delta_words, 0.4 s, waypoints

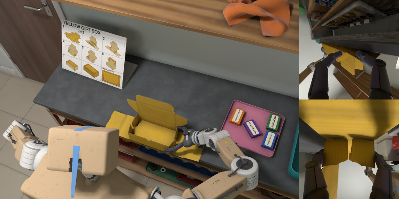R -47 1358 679, -74 59 32, -39 0 -92, 118, tips 0 -68 147, 0 67 147. L -350 1391 732, 94 12 32, -32 -5 95, 34, tips 0 26 146, 0 -25 147. Base. Camera 1397, -9 83 56, 99 11 0

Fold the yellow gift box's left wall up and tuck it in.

R down 3 near 1 tipaway 0 close 14t500518504i500467503 L right 11 up 20 away 18 tipaway 22 cw 2 tipleft 11 open 1t500500500i500500500 B500500500
